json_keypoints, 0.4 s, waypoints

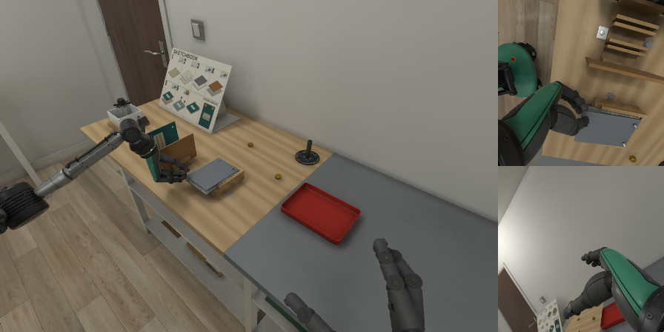R 401 -453 350, 62 78 11, 68 -60 42, 96, tips 15 -12 123, 21 106 124, 4 106 125, -13 107 122, -28 104 102. L 703 76 65, 54 -67 -50, 30 -40 87, 10, tips 15 -34 124, 23 -59 126, 6 -60 125, -10 -43 56, -22 -42 51. Base. Camera 219 -438 638, 68 37 -63, 48 -88 -1
{"right": {"points": [326.8, -546.1, 336.0, 361.8, -418.0, 325.4, 440.7, -488.0, 373.6], "thumb": [14.9, -12.0, 123.1], "index": [21.1, 105.6, 124.2], "middle": [3.9, 106.3, 125.3], "ring": [-12.6, 106.7, 121.6], "little": [-28.1, 104.4, 102.2]}, "left": {"points": [637.7, 156.9, 124.9, 707.4, 69.9, 78.0, 698.4, 82.0, 51.9], "thumb": [14.9, -34.4, 124.1], "index": [23.4, -59.5, 125.7], "middle": [6.3, -59.7, 124.7], "ring": [-10.2, -43.4, 55.8], "little": [-21.9, -41.8, 50.9]}, "base": [0.0, 0.0, 0.000]}

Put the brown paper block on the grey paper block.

{"right": {"points": [326.3, -545.9, 336.0, 361.3, -417.7, 325.4, 440.2, -487.8, 373.7]}, "left": {"points": [607.9, 165.9, 179.8, 678.9, 88.5, 119.7, 674.5, 109.4, 95.9], "thumb": [14.9, -33.4, 124.1], "index": [23.4, -60.5, 125.7], "middle": [6.3, -60.0, 124.6], "ring": [-10.1, -41.0, 62.4], "little": [-21.5, -39.7, 55.7]}}
